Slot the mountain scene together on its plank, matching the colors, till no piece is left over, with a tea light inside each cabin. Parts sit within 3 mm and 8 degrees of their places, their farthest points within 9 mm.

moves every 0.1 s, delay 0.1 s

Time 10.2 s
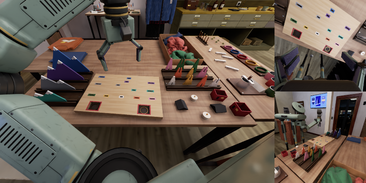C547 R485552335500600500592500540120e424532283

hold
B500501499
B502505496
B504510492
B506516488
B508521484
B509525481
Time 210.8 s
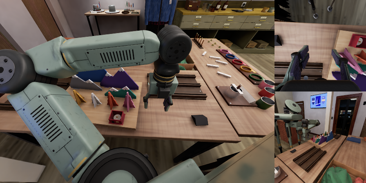C547 R522585310499600500400499500070e431537299

R558507498e555508548
R558509498500499499500e557508541
R556510498500498499500e557510534
R555511498e557512528
R555514498500498499500e555507520
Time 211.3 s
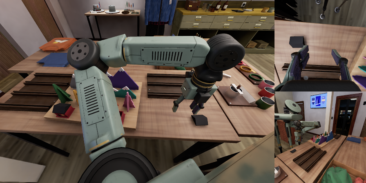C547 R555590309499600500400499497070e468542325

R552516498e550502512
R541516499501499498500e538502507
R530517499501499498500
R516514501
R507510502
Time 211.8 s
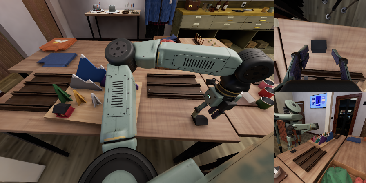C547 R575599308500600500400500494070e488543329

hold
R500502500
hold
hold
hold
R499506499
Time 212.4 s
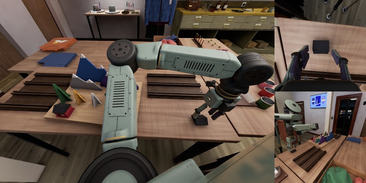C547 R575600308500600500400500494070e488544330

R498513498
R499515499
R499513499500500500475
R500510499
R500506500
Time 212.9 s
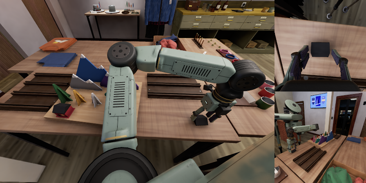C547 R575606307500600500400500494069e487546331

R500503500
hold
hold
hold
hold
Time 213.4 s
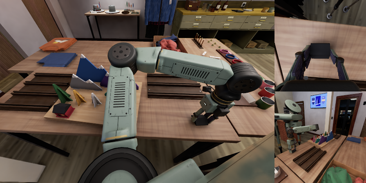C547 R575607307500600500400500494057e487546331

R500489500
R498477501
R488467503500501500500
R476465505e476491494
R463466508500502500500e464496493
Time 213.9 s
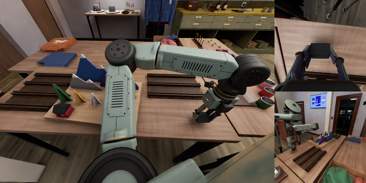C547 R571597308501600501400501495056e481542328

R455472509500503501500
R450477508499503501500
R447480507499502501500
R445484506500503501500
R445486505500503501500e452514482
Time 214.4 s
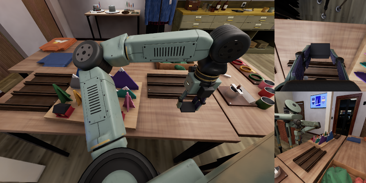C547 R546583312501600500400501500056e455543321

R445488503500503501500e451508474
R443490502499503501500e448500463
R442492500500503501500e448496454
R443494498500503501500e451496448
R444496496499503501500e457500447
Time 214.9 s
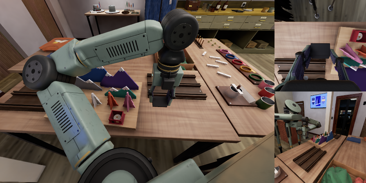C547 R519578313501600501400501505056e433545306

R443497495499503501500e459500440
R443501494500503501500e463499432
R445505492500503501500e470497426
R449515491e477502429
R455524491500502501500e483507437
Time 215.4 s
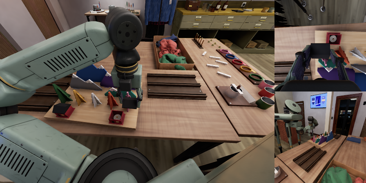C547 R489577310501600500401501511056e412545272

R471528494e491505456
R486526497e495507477
R496519499e497507493
R499512500
R500505500
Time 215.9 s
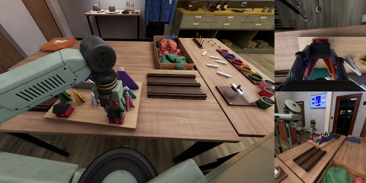C547 R475591307500600500401500512056e407550252

hold
R500500500
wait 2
R501502500
R501504499
R501506499
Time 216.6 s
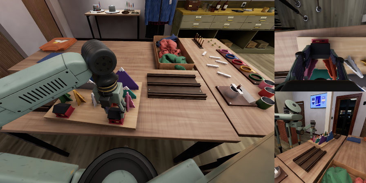C547 R476592307500600500401500512056e407550252

R500506500
R500506500
R500505500
hold
hold
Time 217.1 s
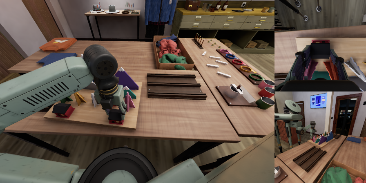C547 R476595307500600500401500512056e406552252

R500501500
R500500500500500500514
hold
hold
hold
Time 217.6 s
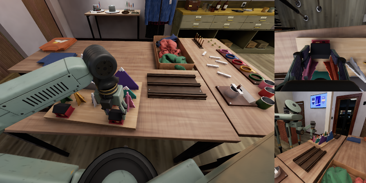C547 R476594307501600500401501512067e406552252

R500498500
R500489500
R500478500
R500466500
R500459500
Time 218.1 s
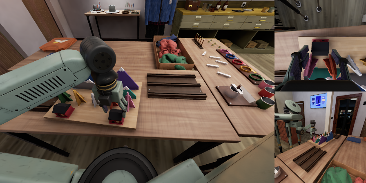C547 R476588307501600501401500512070e407549252

R500464500
R500474500
R500483500
R500490500
R500495500
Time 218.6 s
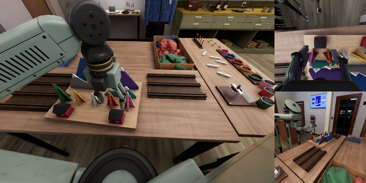C547 R476572307501600501401500512070e410541252

hold
hold
hold
hold
hold
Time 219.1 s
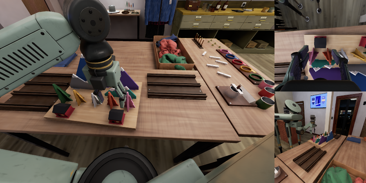C547 R476572307501600500401500512070e410541252

hold
hold
hold
hold
hold
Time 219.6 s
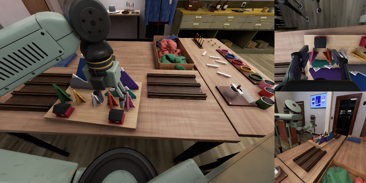C547 R476572307501600500401500512070e410541252

done
